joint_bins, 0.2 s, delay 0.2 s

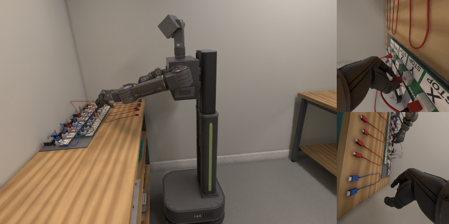R joints -49 37 61 133 68 -48 -58, 345 -497 137, 51 -52 -68, 78 61 12, 17, tips 13 19 104, 13 60 105, 5 36 62, -8 34 55, -18 33 50. L joints 75 -5 -92 52 58 -25 -34, 653 -179 60, 71 -3 -70, 2 100 -2, 4, tips 13 -27 104, 14 -50 106, 6 -37 56, -8 -35 50, -18 -34 45. Torso joints 687. Base. Camera 203 1215 526, -5 -93 -36, -100 7 -6

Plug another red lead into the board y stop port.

128 128 128 128 128 128 128 51 128 128 128 128 128 128 128 128 128 128 128 128 128 128 128 128 127 127 127 126 129 130 0 128 128 128 128 128 128 128 128 128 128 128 128 128 128 128 128 128 128 128
